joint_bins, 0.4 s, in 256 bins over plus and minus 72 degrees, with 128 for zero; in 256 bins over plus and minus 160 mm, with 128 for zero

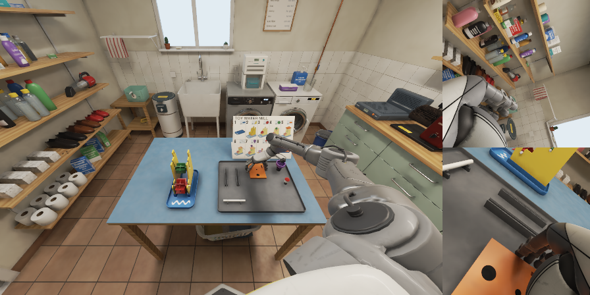R joints 34 59 -44 58 114 -60 -83, 595 -517 844, 0 0 -100, 43 90 0, 104, tips 9 -10 133, 25 112 135, 7 112 135, -11 113 131. L joints 36 135 -53 135 -55 -30 -81, 508 351 1469, 69 -71 16, -72 -64 26, 104, tips 9 10 133, 25 -112 135, 6 -113 135, -11 -113 131. Torso joints 872. Base. Head -26 41. Camera 130 -37 1579, 68 -33 -65, -43 -90 0

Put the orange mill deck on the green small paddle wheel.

128 128 128 128 128 128 128 205 129 131 129 128 126 128 128 121 128 128 123 128 128 128 128 128 128 128 128 255 128 128 128 128 128 128 128 128 128 128 128 128 128 128 128 128 128 128
